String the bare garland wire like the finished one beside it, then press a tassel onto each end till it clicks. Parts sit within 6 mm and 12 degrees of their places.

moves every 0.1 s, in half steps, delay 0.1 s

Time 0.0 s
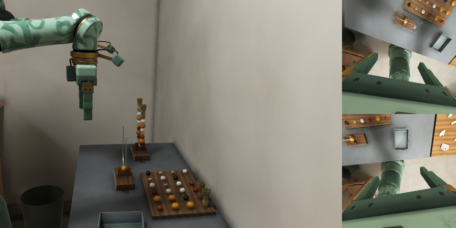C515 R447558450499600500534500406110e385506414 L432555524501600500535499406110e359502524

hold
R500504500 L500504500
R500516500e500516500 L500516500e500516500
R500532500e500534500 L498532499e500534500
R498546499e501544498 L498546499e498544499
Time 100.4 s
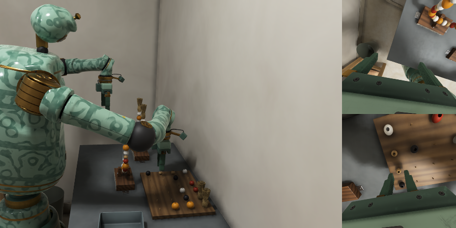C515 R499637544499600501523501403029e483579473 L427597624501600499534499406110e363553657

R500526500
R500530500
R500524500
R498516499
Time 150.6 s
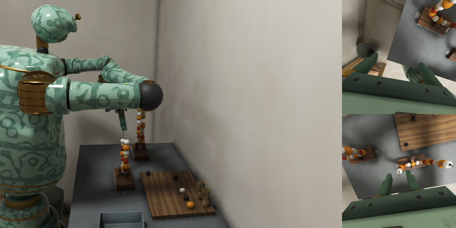C515 R460596548518598504523500403038e487547484 L427597624501600499534499406110e363553657

R519456479499500502500
R541474460500500504500e509498443
R561496440500500506500e512524417
R570516428498500506500e509540407
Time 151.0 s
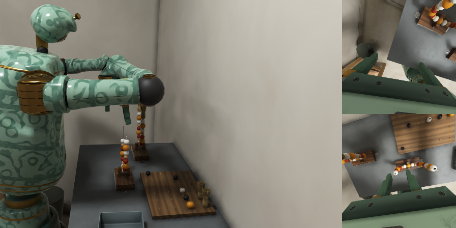C515 R468591541515599504523501403038e489546473 L427597624501600499534499406110e363553657

R571528426498500506500e501546406
R572534429498500506500e493550410
R570540428498500506500e488550414
R570544428498500506500e482550423
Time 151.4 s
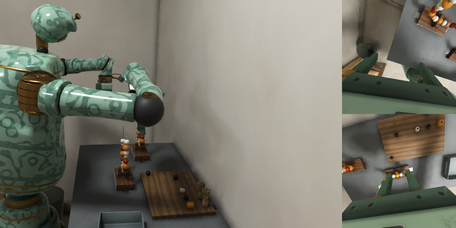C515 R483598525510599503523501403038e488557453 L427597624501600499534499406110e363553657

R569546430498500506500e477546429
R567548431498500506500e475542437
R567550431498500506500e474540445
R567552431498500506500e475538454
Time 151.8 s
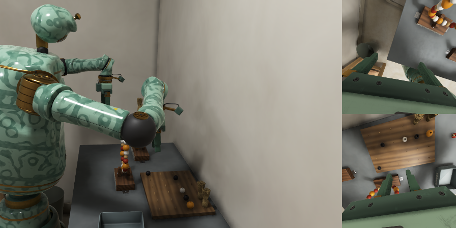C515 R498608511505600502523501403038e483566439 L427597624501600499534499406110e363553657

R566552433498500506500e476534463
R565554435499502504500
R565556437499500504500
R563560436499500504500
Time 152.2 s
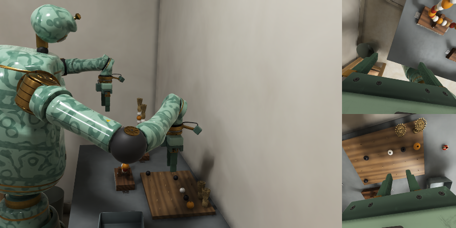C515 R512620496501600501523501403038e478573432 L427597624501600499534499406110e363553657

R561562440
R554560448
R543556459500500500500
R529544475
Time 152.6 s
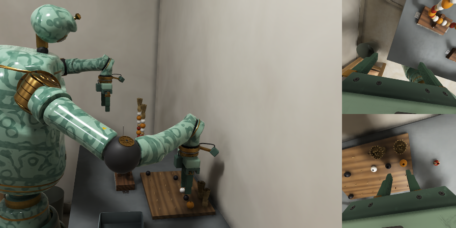C515 R523633485499600500523501403038e475578431 L427597624501600499534499406110e363553657

R515530489
R505514498
hold
R499500502
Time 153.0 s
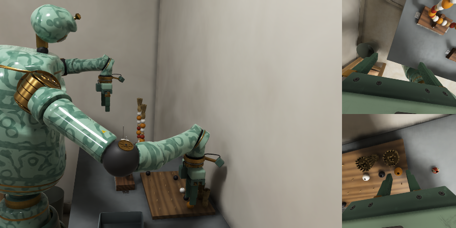C515 R525637483499600500523501403038e474580432 L427597624501600499534499406110e363553657

hold
hold
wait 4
R499496502
hold
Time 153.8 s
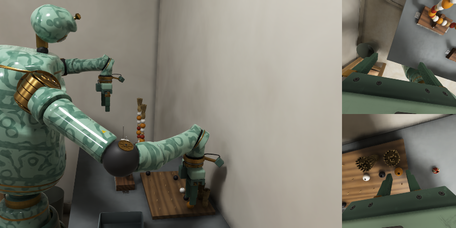C515 R525637483499600500523501403038e475580432 L427597624501600499534499406110e363553657

R498498499
hold
hold
R500514500
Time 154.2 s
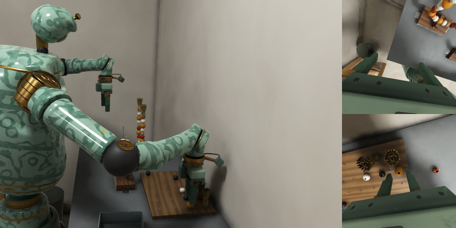C515 R525637483499600500523501403038e474580432 L427597624501600499534499406110e363553657

R500526500
R498530499
R499526497
R500516500
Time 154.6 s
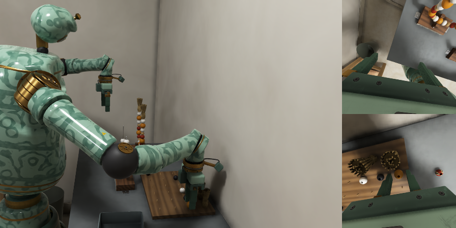C515 R525643483499600500523501403038e474582433 L427597624501600499534499406110e363553657

R500508500
hold
hold
R498498499500500500462
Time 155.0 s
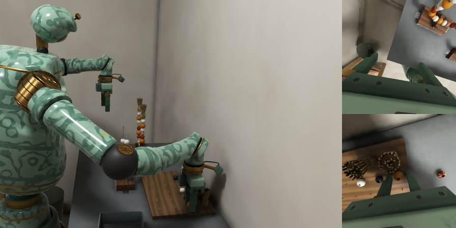C515 R525644483499600500523501403038e474583433 L427597624501600499534499406110e363553657

hold
hold
hold
R500496500
R499480502
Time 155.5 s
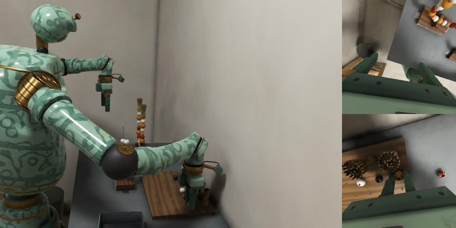C515 R525644483499600500523501403024e474583433 L427597624501600499534499406110e363553657

R496460505
R480436518
R463420535
R447416550
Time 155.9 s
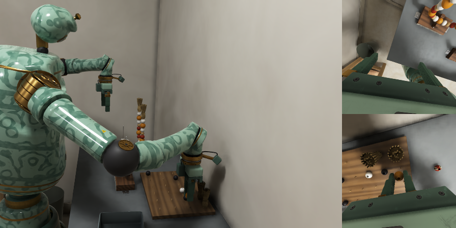C515 R521632487500600501523501403024e475578431 L427597624501600499534499406110e363553657

R439422558
R434428563
R430432567
R428436571
